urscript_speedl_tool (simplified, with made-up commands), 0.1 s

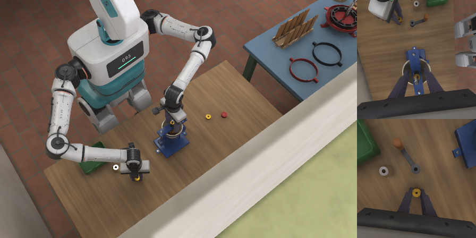R -137 1532 532, 0 100 0, 100 0 6, 26. L 27 1355 732, 0 100 0, -61 0 79, 50. Base. Camera 1546, 4 87 49, 100 -4 0

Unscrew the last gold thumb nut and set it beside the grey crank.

right: speedl(in_tool([0.000, 0.000, 0.000, 0.00, 0.00, 0.00]), a=5)
right: rq_move(169)
left: speedl(in_tool([0.000, 0.000, 0.000, 0.00, 0.00, 0.00]), a=5)
left: rq_move(234)
set_base([0.000, 0.000, 0.00])
